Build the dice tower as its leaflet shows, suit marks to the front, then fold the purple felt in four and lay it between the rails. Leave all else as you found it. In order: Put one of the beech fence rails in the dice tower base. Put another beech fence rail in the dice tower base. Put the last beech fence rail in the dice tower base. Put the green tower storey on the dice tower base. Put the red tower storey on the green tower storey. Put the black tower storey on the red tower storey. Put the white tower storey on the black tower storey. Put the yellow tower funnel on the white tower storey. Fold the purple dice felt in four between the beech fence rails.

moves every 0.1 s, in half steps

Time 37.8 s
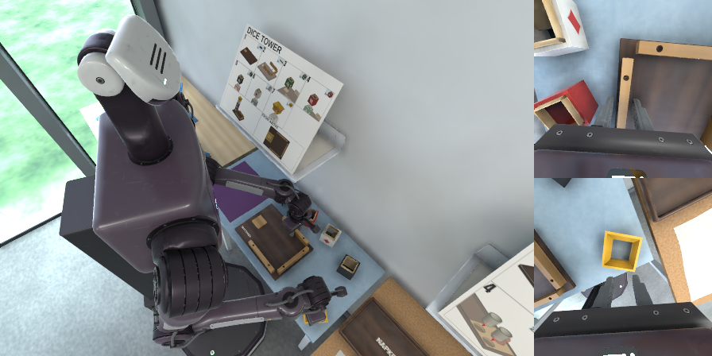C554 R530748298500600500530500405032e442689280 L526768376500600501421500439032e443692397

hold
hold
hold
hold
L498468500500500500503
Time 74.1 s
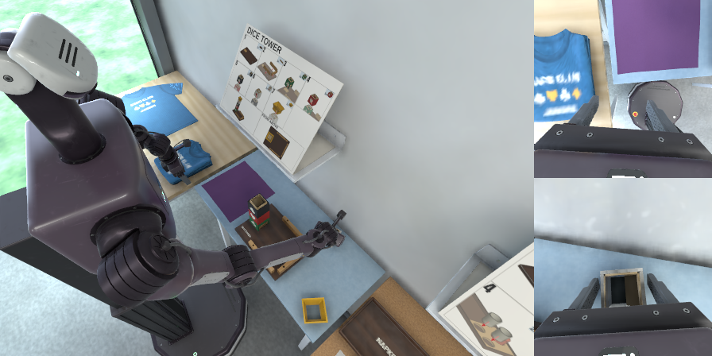C554 R565769374531586541580500440082e477682310 L410741429518598510547500412082e348674363

hold
hold
hold
hold
hold
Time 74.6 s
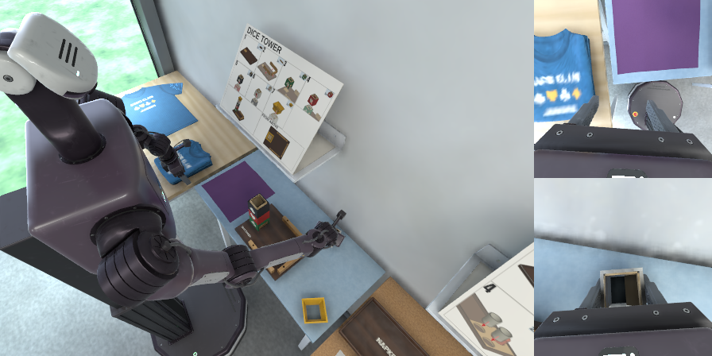C554 R565769374531586541580500440059e477682310 L411741429518598510547500412082e348674364

hold
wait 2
R496468500502502500500
R488440498
R462430497500506498500
R434428495500508498500
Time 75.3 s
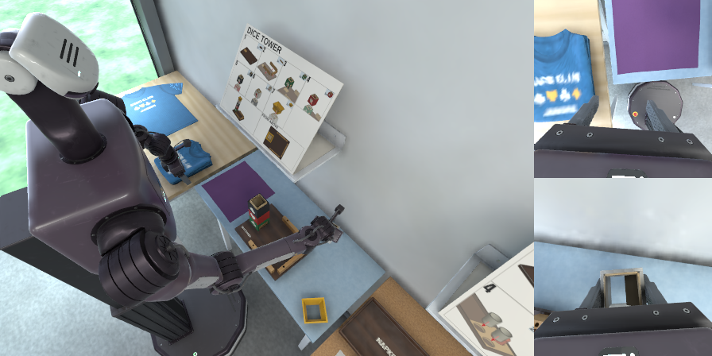C554 R559757374533585540578500438059e468687308 L411741429518598510547500412082e348674363

R418428496500510500500
R416430498500510500500e414520480
R418432502500510498500
R420432507500510498500
R422432511500510500500
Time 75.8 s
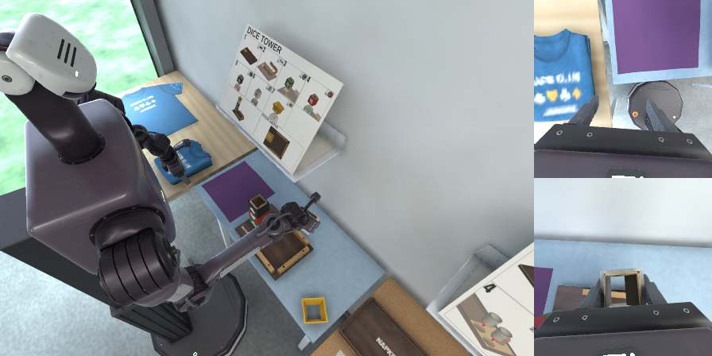C554 R536737375537585537572499430059e446692300 L410741429518598510547500412082e348674364

R420432515500512500500
R418434520500512500500
R416438524500510500500
R415444530500510502500
R411454534500508502500
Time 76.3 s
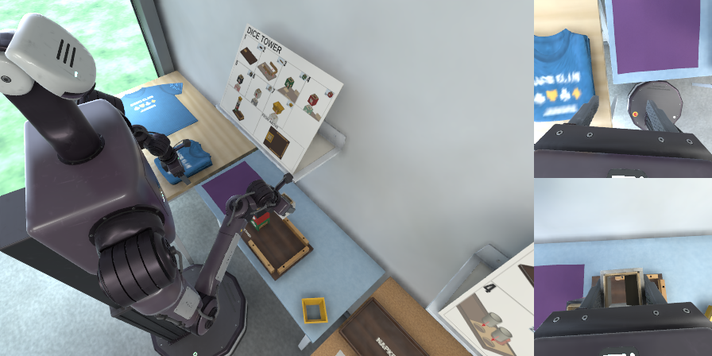C554 R513720382541585534564500423059e453693286 L410741429518598510547500412082e348674364

R409470538498506502500
R413486540
R427498531498502502500
R444504523500502502500
R470504513500502502500
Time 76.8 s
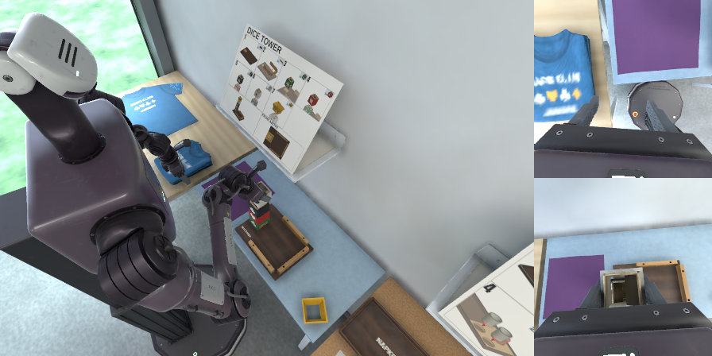C554 R494718391540586532562500422059e474687290 L410741429518598510547500412082e348674364

R490500502
hold
hold
R498510494
R496520490502498500500
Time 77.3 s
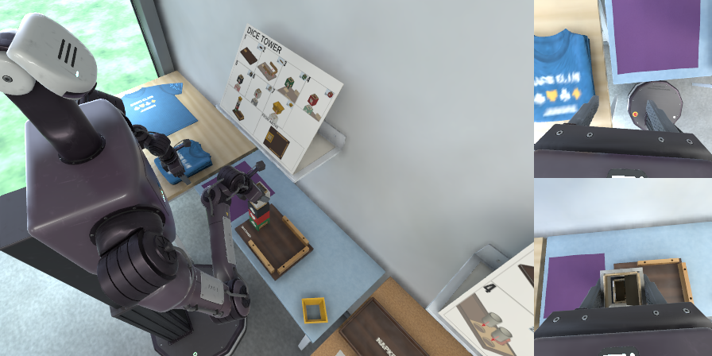C554 R493720391540586532562500422059e474687290 L411741429518598510547500412082e348674364

R496520490
R498514494
R500512498
R500514498
R500510498
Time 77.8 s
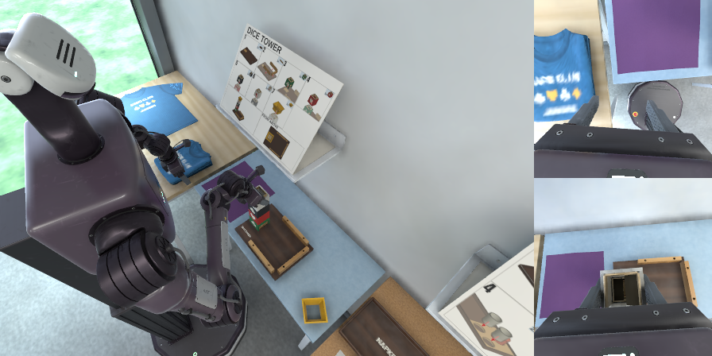C554 R493723390540586532562500422059e469689288 L410741429518598510547500412082e348674364

R500508498
hold
hold
R500508498500500500519
hold
hold
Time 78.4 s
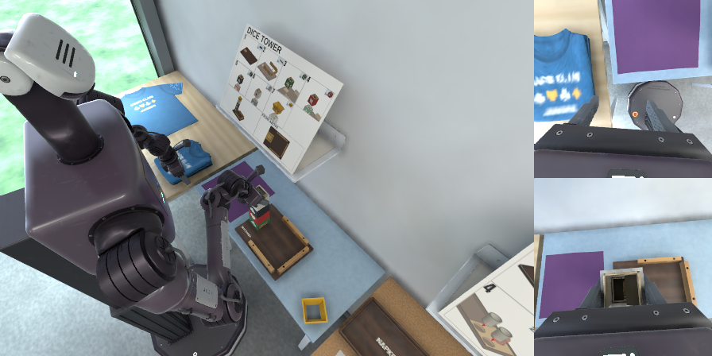C554 R493723390540586532562500422059e469689289 L410741429518598510547500412082e348674364

hold
hold
hold
R498498496502500500500
hold
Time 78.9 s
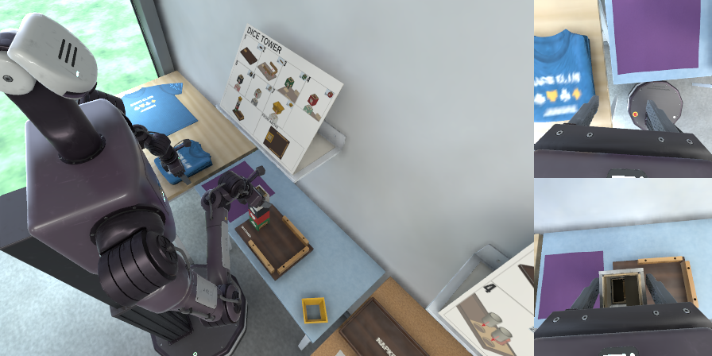C554 R493724390540586532562500422078e468690288 L411741429518598510547500412082e348674364

hold
R500498498
hold
hold
hold
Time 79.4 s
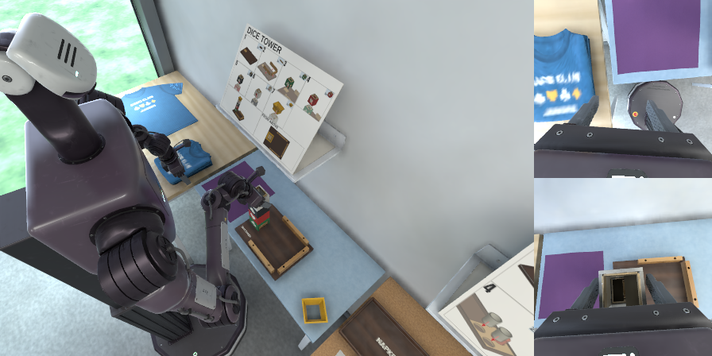C554 R493724390540586532562501422078e468690288 L410741429518598510547500412082e348674364

R498468498
R500438496500500500522
R508426486502500498500
R519430472502502498524
R539450447504500496500
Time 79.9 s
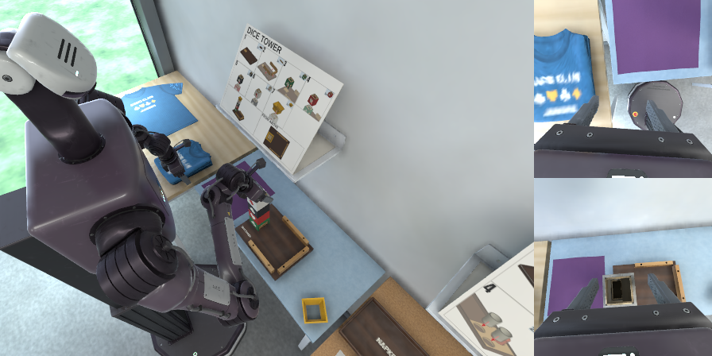C554 R495710388541585533562501422092e481684288 L410741429518598510547500412082e348674364

R555476425506498496500
R560504411506504494500
R562524411504512492500
R562538415502518490500
R562550417500522490500e403510464
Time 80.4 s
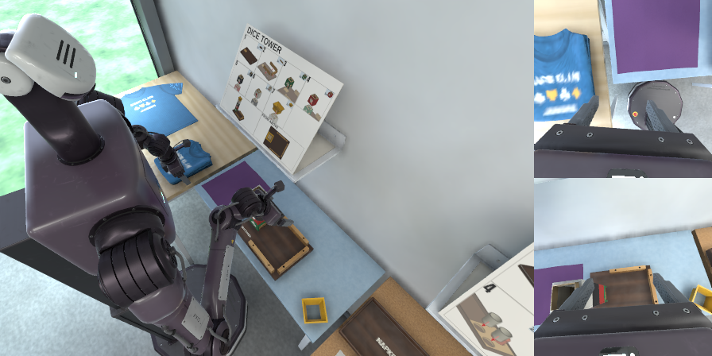C554 R512711366548581534557501418102e461689269 L410741428518598510547500412082e348674364

R562556419498522492500
R559558421498522494500
R559560421498522494500
R559562421498520496500
R557564423498518500500
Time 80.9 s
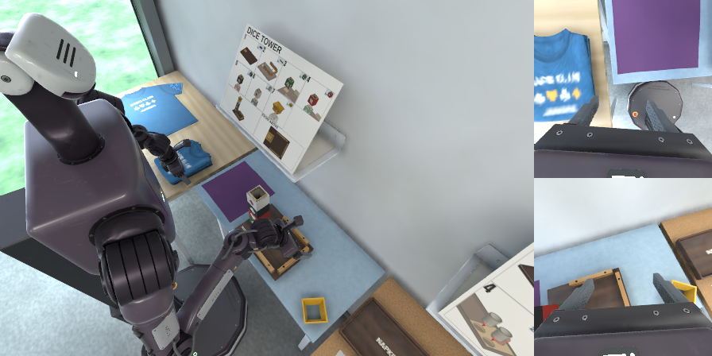C554 R529727345557579522539497408102e440690266 L410741429518598510547500412082e348674364

R557564427500516504500
R557566433500514506500
R555568437500512508500
R553564441500508510500
R549560445500506512500
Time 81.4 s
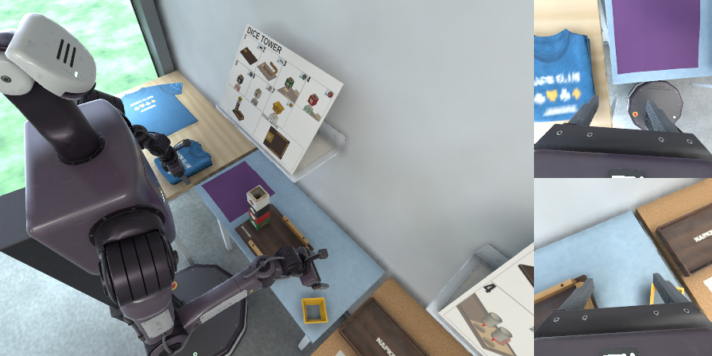C554 R545746327554583514528498404102e437692275 L411741429518598510547500412082e348674364

R539550455500508510500
R527540467502508506500
R514522482
R502506494
hold
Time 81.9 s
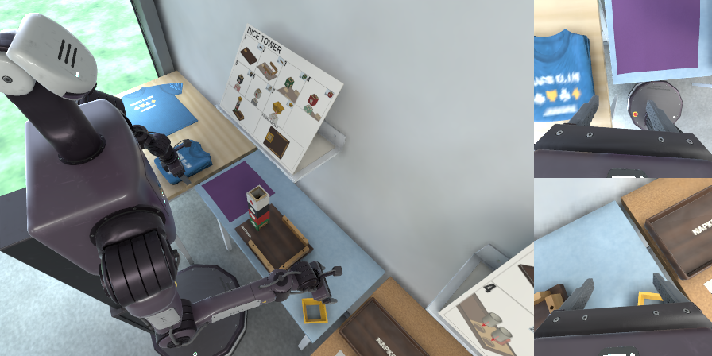C554 R552755319550585513524501403102e441693279 L411741429518598510547500412082e348674364

hold
hold
hold
R490500478498506500500
R477500454498512500500
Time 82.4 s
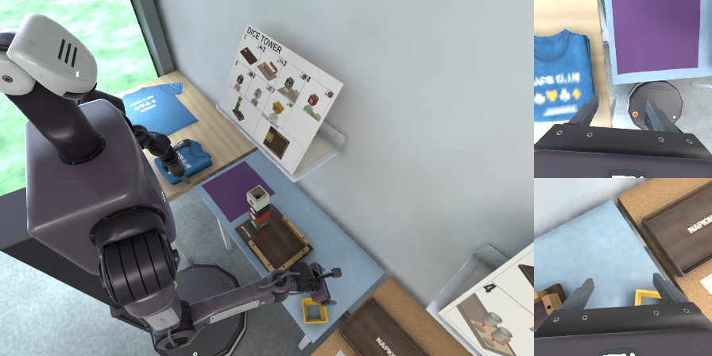C554 R550755316551586510521500402102e440692279 L411741429518598510547500412082e348674364

R465502435500518500500
R463504427500522500500
R469518437500518500500
R477534456500512500500
R488542478
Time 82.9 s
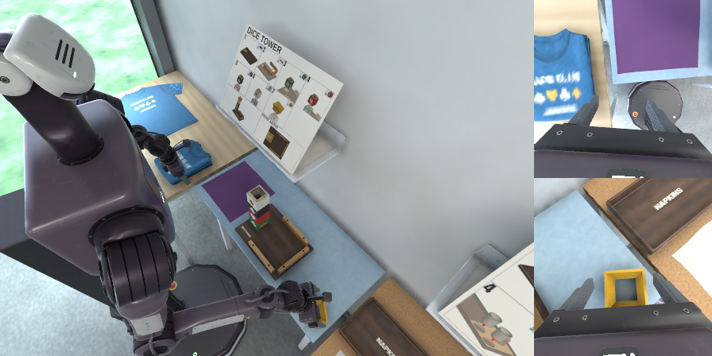C554 R543760301551586503506500400102e431691275 L410741429518598510547500412082e348674364

R496540492
R500538498500502500500
R498534500
R498520500
hold
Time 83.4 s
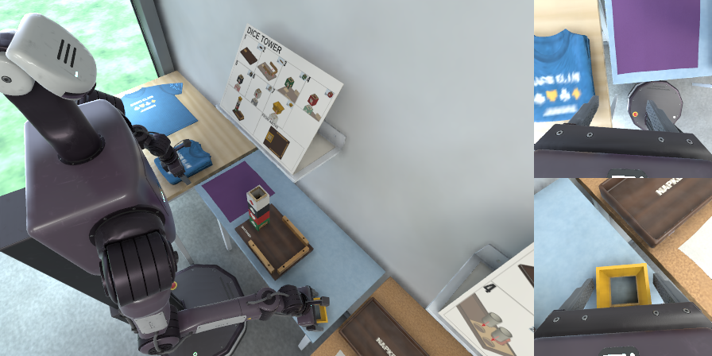C554 R543769301551586502505500400102e433691276 L411741429518598510547500412082e348674364

hold
R498498500500500500464
hold
hold
hold
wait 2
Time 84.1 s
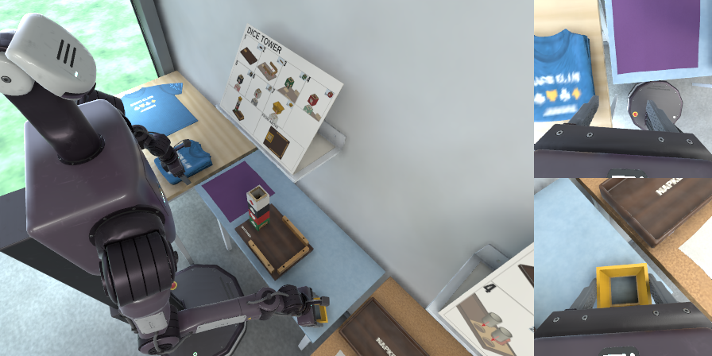C554 R543769301551586502505500400079e433691276 L411741429518598510547500412082e348674364

hold
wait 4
R498472500500498500500
R494444508500494500500
R481434530500488500500
R465434555500484500500
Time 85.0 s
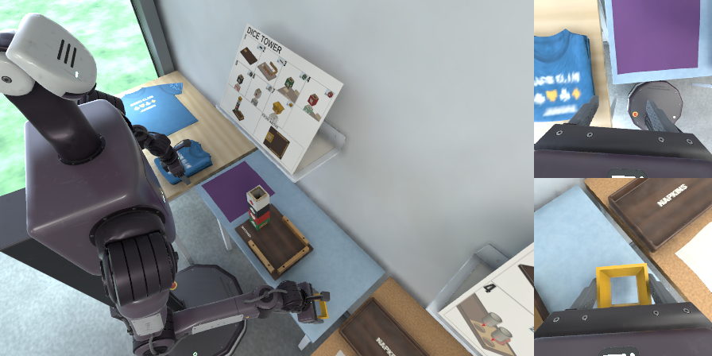C554 R541759304551586505510500400079e429690274 L411741429518598510547500412082e348674364

R459434567498484500500
R459436571498484500500
R459438573500484500500
R461440573500484500500
R461440573500486500500
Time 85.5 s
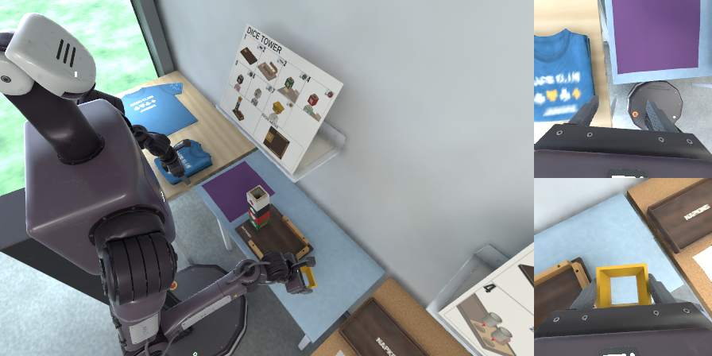C554 R530742324550586512525499403079e427688269 L410741429518598510547500412082e348674364

R463440573500486500500
R461440573500486500500
R461438575502486500500
R461440575502486500500
R461440575500486500500
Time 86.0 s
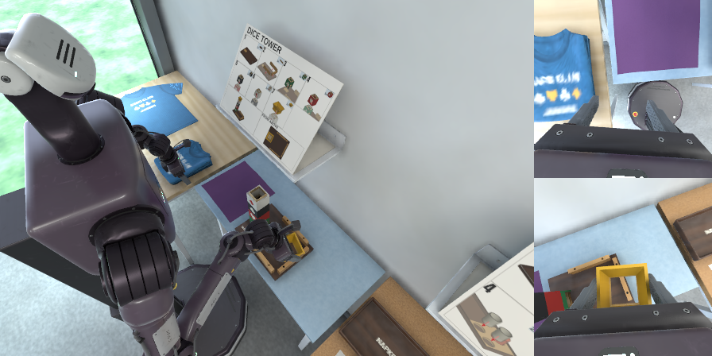C554 R519725344548585519537499407079e446688261 L410741429518598510547500412082e348674364

R461442575500486502500
R461444577500486502500
R459444579500486500500
R457446579500486500500
R454450583502486502500
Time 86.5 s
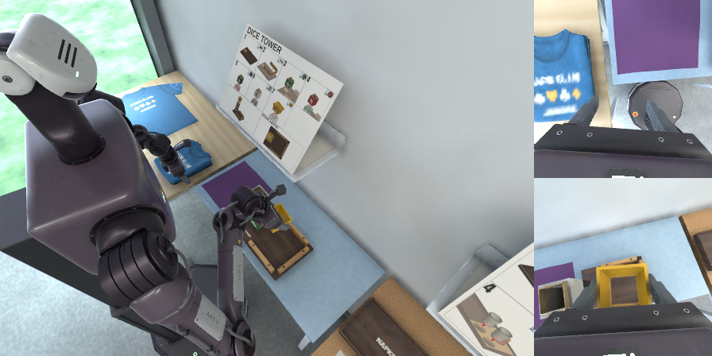C554 R508710365545586524549499413079e480682269 L411741429518598510547500412082e348674364

R450456587502484502500
R450470585500486500500
R452482581500488500500
R459492569502488502500
R469498549502488502500
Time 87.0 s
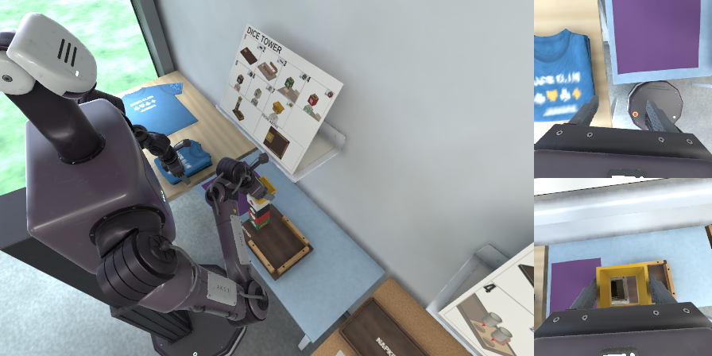C554 R496704387541586530559499419079e485682289 L410741429518598510547500412082e348674364

R482500522
R494498504
hold
hold
R500510496
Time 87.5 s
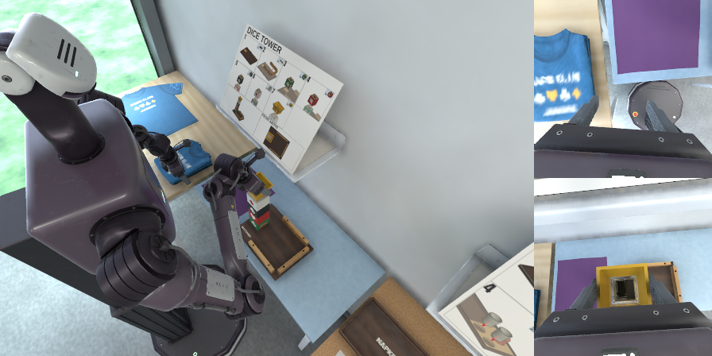C554 R493704391540586531562500421079e483683292 L410741429518598510547500412082e348674364

R498522496502498498500
R498522496
R500514496
R500514496
R498514498
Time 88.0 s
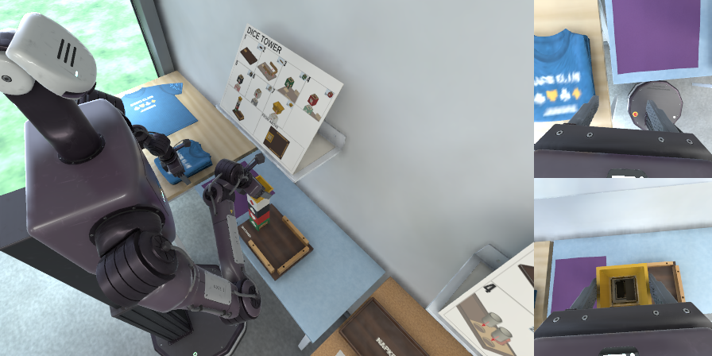C554 R493709390540586532562500422079e480684289 L410741429518598510547500412082e348674364

R500508498
hold
R500508498
hold
R500508498500502500519
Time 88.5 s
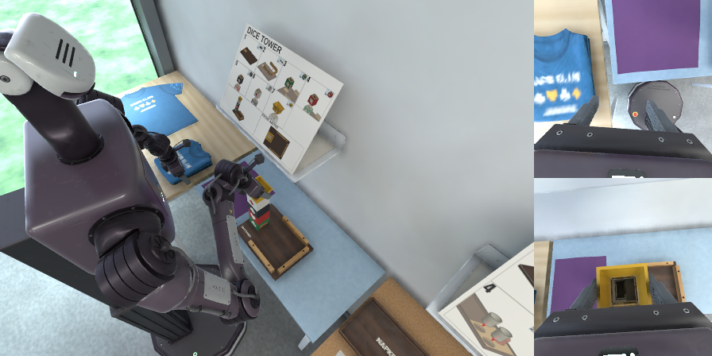C554 R493709390541586532562500422079e480684289 L410741429518598510547500412082e348674364

hold
R500508496500500500500
hold
hold
hold
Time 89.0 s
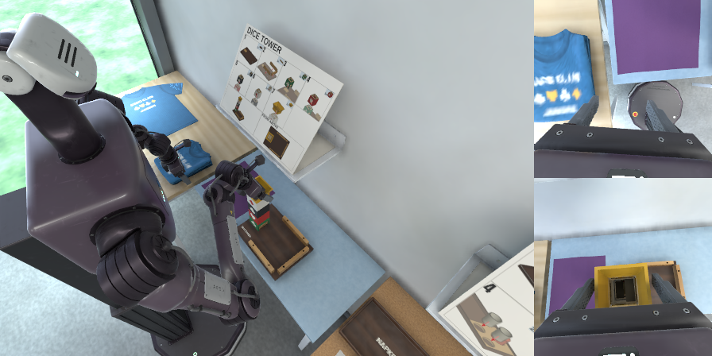C554 R494711390541586532562500422098e480684289 L411741429518598510547500412082e348674364

hold
hold
hold
hold
R500470498 L518494504500482502465
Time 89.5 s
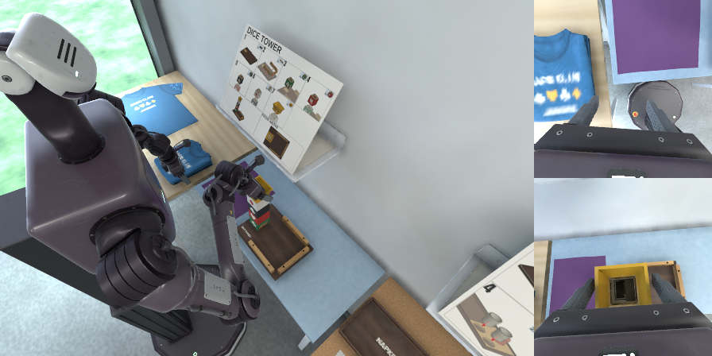C554 R493710390541586532562500422098e480684289 L411741429518598510549500413082e348674364

R502442496502500500486 L538492509498464504462
R510434478504502498500 L564502517496452504500
R521440456510504494484 L586518522494442504500
R535468431516504488500 L594524524494438504500
R540500413520506482500 L594524522494438504500
